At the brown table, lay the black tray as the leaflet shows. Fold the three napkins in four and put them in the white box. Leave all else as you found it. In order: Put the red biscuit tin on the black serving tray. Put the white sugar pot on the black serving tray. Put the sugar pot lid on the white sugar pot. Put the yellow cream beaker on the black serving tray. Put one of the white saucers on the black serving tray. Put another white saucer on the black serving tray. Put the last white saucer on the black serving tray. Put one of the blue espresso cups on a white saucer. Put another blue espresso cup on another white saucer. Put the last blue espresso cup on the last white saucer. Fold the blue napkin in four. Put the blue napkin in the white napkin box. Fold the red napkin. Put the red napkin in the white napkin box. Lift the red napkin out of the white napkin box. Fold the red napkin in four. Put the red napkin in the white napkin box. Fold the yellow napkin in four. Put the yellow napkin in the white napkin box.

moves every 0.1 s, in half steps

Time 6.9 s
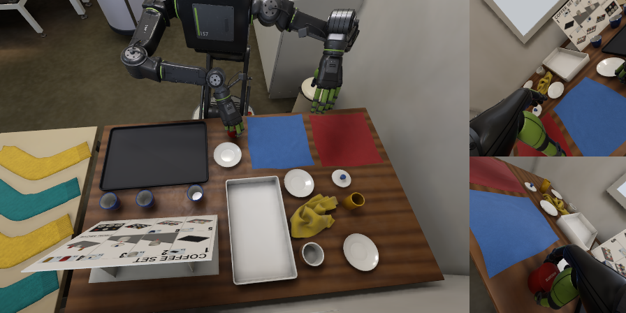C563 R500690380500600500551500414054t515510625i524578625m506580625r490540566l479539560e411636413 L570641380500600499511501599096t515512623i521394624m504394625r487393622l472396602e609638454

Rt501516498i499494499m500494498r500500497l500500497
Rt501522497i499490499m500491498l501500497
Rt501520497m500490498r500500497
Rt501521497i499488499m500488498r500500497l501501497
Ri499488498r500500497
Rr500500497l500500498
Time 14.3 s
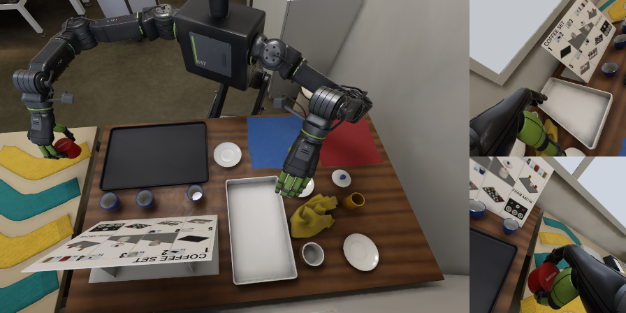C563 R353665340500600500484500401050t516513624i524577625m506578625r490543556l478542551e357627439 L538641308500600500541501591096t515512623i521394624m504394625r487393622l472396602e598638367

hold
hold
hold
Le503494503
Le514476514
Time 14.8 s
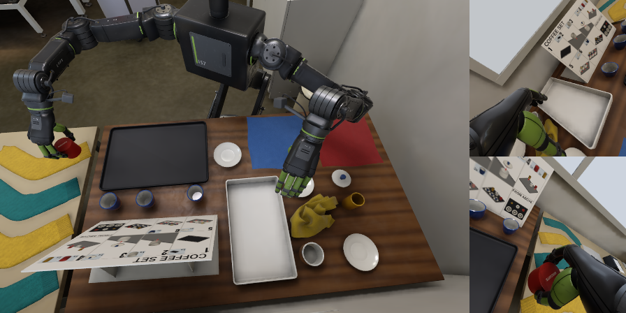C563 R353665340500600500484500401050t516513624i524577625m506578625r490543556l478542551e357627439 L538641308500600499541501591096t515512623i521394624m504394625r487393622l472396602e598637367

Le518460519
Le519462521
Le514468514
Le511478511
Le507486508
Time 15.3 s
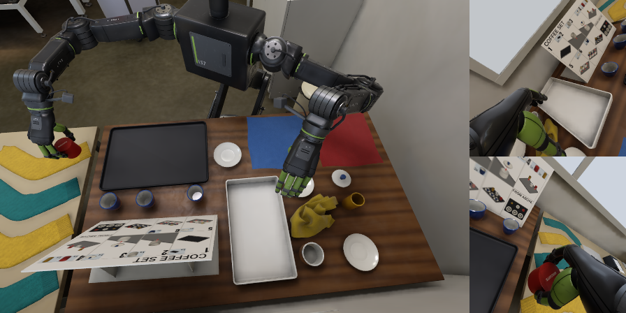C563 R353665340500600500484500401050t516513624i524577625m506578625r490543556l478542551e357627439 L538641308500600499541501591096t515512623i521394624m504394625r487393622l472396602e602628371

Re498498501 Le505486507
hold
hold
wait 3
Rt500522497m499489497
hold
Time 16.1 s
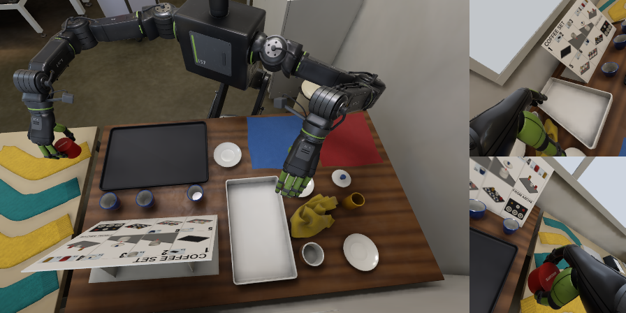C563 R353665340500600500484500401050t516513624i524577625m506578625r490543556l478542551e357626439 L538641308499600499541501591096t515512623i521394624m504394625r487393622l472396602e603626372

hold
hold
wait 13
Li501500500r500505501
Lm501500500r500528499l501515506
Li502500500m502500500r501560478l505546502
